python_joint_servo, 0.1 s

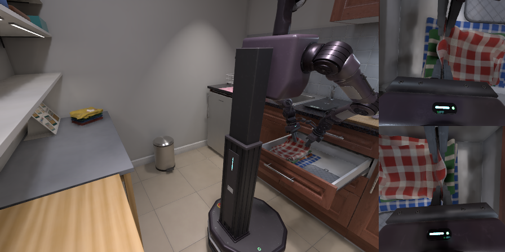R joints 49 20 -88 60 -39 -9 22, 500 -18 724, 12 39 -91, 99 5 15, 5. L joints 48 26 -87 64 -41 -8 26, 495 64 723, 11 -38 -92, -99 -5 -10, 5. Torso joints 814. Base. Camera -758 -618 1356, 43 81 -39, 88 -48 -2
right.servo_j([0.855, 0.347, -1.537, 1.051, -0.686, -0.159, 0.377])
right.gripper.move(0.005)
left.servo_j([0.841, 0.458, -1.514, 1.119, -0.707, -0.144, 0.456])
left.gripper.move(0.005)
torso.move(0.814)
base.move(0.000, 0.000, 0.000)

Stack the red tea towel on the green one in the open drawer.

right.servo_j([0.844, 0.318, -1.551, 1.001, -0.651, -0.164, 0.351])
right.gripper.move(0.000)
left.servo_j([0.838, 0.422, -1.523, 1.054, -0.693, -0.134, 0.435])
left.gripper.move(0.002)
